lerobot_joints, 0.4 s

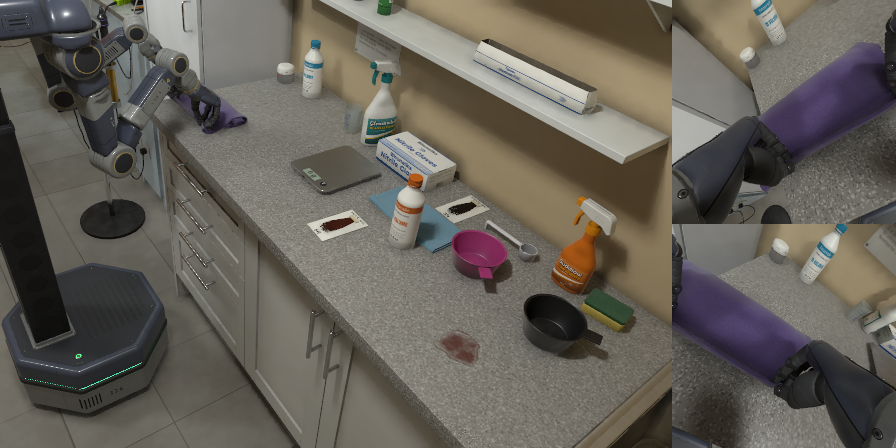R joints -14 13 -6 113 -5 -95 19, 439 -87 941, -9 8 -99, 100 1 -9, 0, tips 15 39 125, 24 51 126, 4 52 126, -12 47 121, -28 49 109. L joints 3 12 -19 115 -1 -95 19, 438 112 941, -9 -8 -99, -100 -1 9, 0, tips 15 -37 125, 17 -53 126, 5 -49 126, -13 -47 121, -28 -49 109. Torso joints 638. Base. Camera -212 -1511 1797, 52 59 -62, 80 -59 10
{"right_j1.pos": -13.8, "right_j2.pos": 13.0, "right_j3.pos": -5.9, "right_j4.pos": 113.5, "right_j5.pos": -5.3, "right_j6.pos": -94.7, "right_j7.pos": 19.4, "right_grip.pos": 0, "right_thumb_x.pos": 14.8, "right_thumb_y.pos": 38.7, "right_thumb_z.pos": 124.8, "right_index_x.pos": 23.8, "right_index_y.pos": 51.1, "right_index_z.pos": 125.7, "right_middle_x.pos": 4.5, "right_middle_y.pos": 52.4, "right_middle_z.pos": 125.7, "right_ring_x.pos": -12.3, "right_ring_y.pos": 46.7, "right_ring_z.pos": 121.3, "right_little_x.pos": -27.7, "right_little_y.pos": 48.6, "right_little_z.pos": 109.5, "left_j1.pos": 2.7, "left_j2.pos": 12.3, "left_j3.pos": -19.0, "left_j4.pos": 115.1, "left_j5.pos": -1.5, "left_j6.pos": -95.2, "left_j7.pos": 18.6, "left_grip.pos": 0, "left_thumb_x.pos": 14.8, "left_thumb_y.pos": -36.8, "left_thumb_z.pos": 124.9, "left_index_x.pos": 17.3, "left_index_y.pos": -52.7, "left_index_z.pos": 125.6, "left_middle_x.pos": 4.6, "left_middle_y.pos": -49.1, "left_middle_z.pos": 125.6, "left_ring_x.pos": -12.6, "left_ring_y.pos": -47.1, "left_ring_z.pos": 121.4, "left_little_x.pos": -27.9, "left_little_y.pos": -49.0, "left_little_z.pos": 109.4, "t1.pos": 638.4, "forward.pos": 0.0, "left.pos": 0.0, "turn_left.pos": 0.0}

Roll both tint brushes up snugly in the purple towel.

{"right_j1.pos": -13.7, "right_j2.pos": 13.2, "right_j3.pos": -5.8, "right_j4.pos": 113.5, "right_j5.pos": -5.3, "right_j6.pos": -94.8, "right_j7.pos": 19.2, "right_grip.pos": 0, "right_thumb_x.pos": 18.4, "right_thumb_y.pos": 68.4, "right_thumb_z.pos": 111.2, "right_index_x.pos": 19.4, "right_index_y.pos": 35.8, "right_index_z.pos": 118.9, "right_middle_x.pos": 4.9, "right_middle_y.pos": 42.4, "right_middle_z.pos": 120.8, "right_ring_x.pos": -12.3, "right_ring_y.pos": 46.6, "right_ring_z.pos": 121.3, "right_little_x.pos": -27.6, "right_little_y.pos": 48.6, "right_little_z.pos": 109.5, "left_j1.pos": 2.8, "left_j2.pos": 12.5, "left_j3.pos": -18.9, "left_j4.pos": 115.1, "left_j5.pos": -1.5, "left_j6.pos": -95.3, "left_j7.pos": 18.5, "left_grip.pos": 0, "left_thumb_x.pos": 19.1, "left_thumb_y.pos": -67.6, "left_thumb_z.pos": 110.9, "left_index_x.pos": 19.1, "left_index_y.pos": -36.3, "left_index_z.pos": 118.6, "left_middle_x.pos": 4.7, "left_middle_y.pos": -40.8, "left_middle_z.pos": 121.4, "left_ring_x.pos": -12.6, "left_ring_y.pos": -46.8, "left_ring_z.pos": 121.2, "left_little_x.pos": -27.7, "left_little_y.pos": -49.5, "left_little_z.pos": 109.4, "t1.pos": 638.4, "forward.pos": 0.0, "left.pos": 0.0, "turn_left.pos": 0.0}
